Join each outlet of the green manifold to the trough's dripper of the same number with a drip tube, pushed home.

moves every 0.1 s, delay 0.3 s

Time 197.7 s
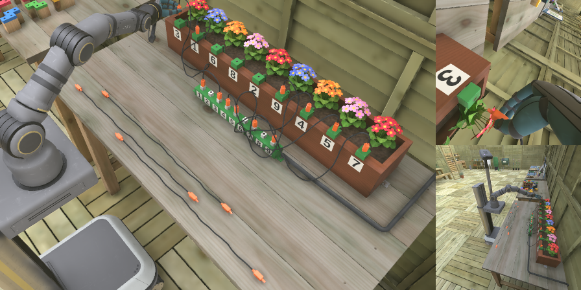C552 R463708564583532545453499588009t513526604i517547605m504547605e408662452

hold
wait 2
R499509500500500497500
R498518500500500495500
R498521500500500495500
R499517500
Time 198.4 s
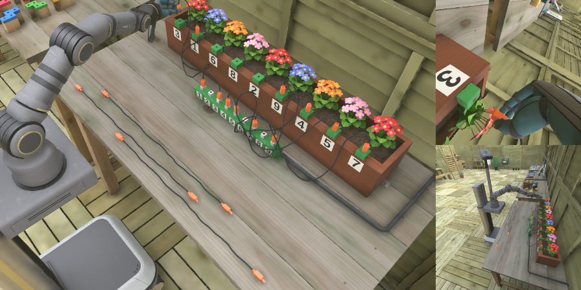C552 R463707563583532545453499588009t513526604i517547605m504547605e408661452

R501513499502500499500
R501511499503500501500e508507499
hold
hold
Rt501513496i500490496
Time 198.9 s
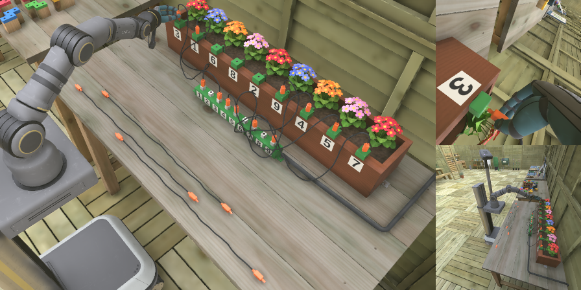C552 R462714564585528545453501588009t513526604i517547605m504547605e407664455

Rt502515495m500496498
R501502499t502516495i500488495
Rt503516495
R501502499t503519494i499486494m500494498
R502505500502500501500t504528488i498481490m500491496
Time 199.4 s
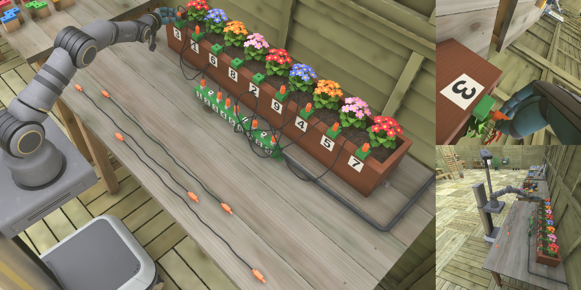C552 R462715564584528546453499588008t512526604i517546605m504547605e409665454

R503508500504500503500t505529487i498480490
R503511499505500503500t505530486i499479489m500490495
R504513498504500503500
R504515497503500503500
R505516497
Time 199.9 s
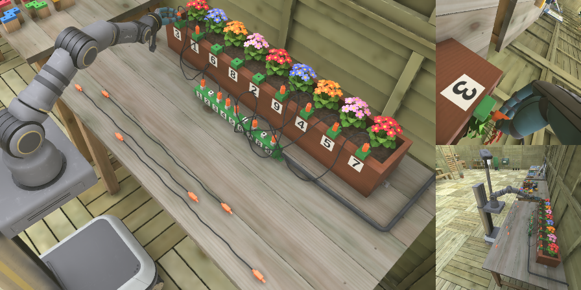C552 R462716564584527546453497588007t512526604i518546605m504547605e410666454

R506515497501500502500
R506514496501500502500t509529487m501488494
R507514495t507529487i499480490m501489495
R507512495
R504506498497500501500
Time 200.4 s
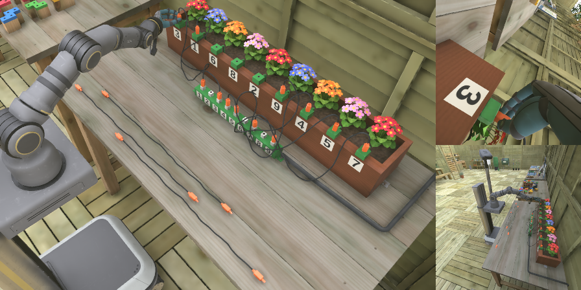C552 R462718564584527548453491588007t509527604i517546605m503548605e412668454

R502500501495500500500
R500497503492501498500
R499496503490501496500
hold
hold
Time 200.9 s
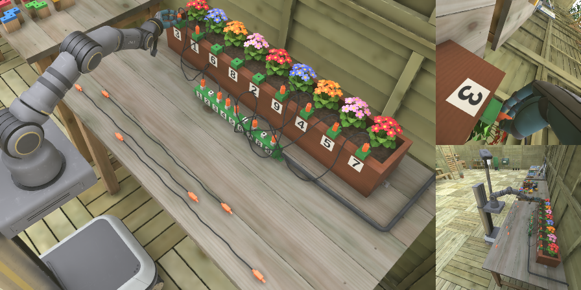C552 R463719563583527549452489587007t507529603i518548606m502550606e412668454

hold
hold
hold
Rt502516495i498489496m501495498
Rt499500500i500500501m500499500
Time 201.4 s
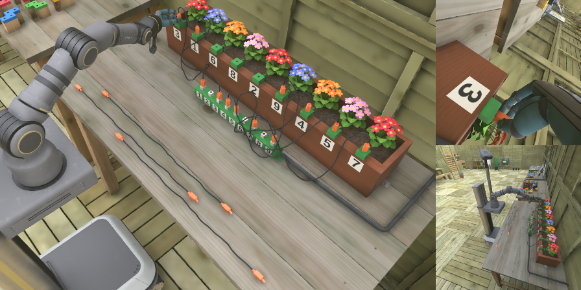C552 R462718564585528545453499588007t509528604i519547606m502548606e409667455

Rt500499500i500501500m500501500
Rt500499500i500502500m500502500
Rt500499499i500502499m500503499
Rt500499499i500503499m500503499
R500499499t502493500i500510500m500509500
Rt503487500i500514500m500513500
Ri499514500m501512500
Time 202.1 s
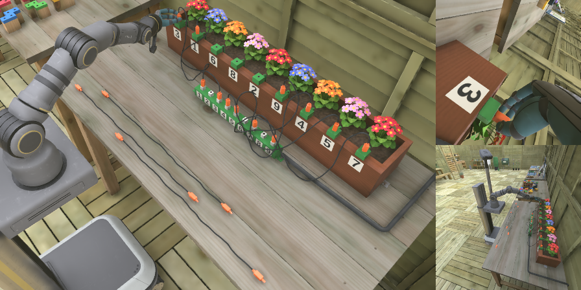C552 R462718564585528545453499588012t509525604i519549606m502550606e409667455

Rt502494500
Rt501499500i499504500
hold
hold
hold
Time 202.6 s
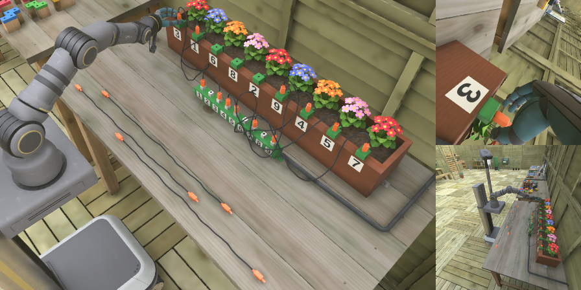C552 R462717564585528545453500588037t512513604i519563606m503563605e409666455

hold
R499499499
R494498496
R486495491
R473491483499500501500
R460486472498502503500
R451483463496505505500
R448482455494509508500
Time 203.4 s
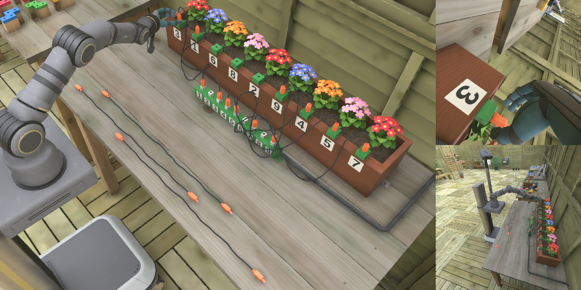C552 R460717562585528545453500588039t512513604i518565606m503565605e408665455

R453483448493511510500
R462486440492513511500
R476490434492514511500
R492496430492514512500
R507501429493514512500
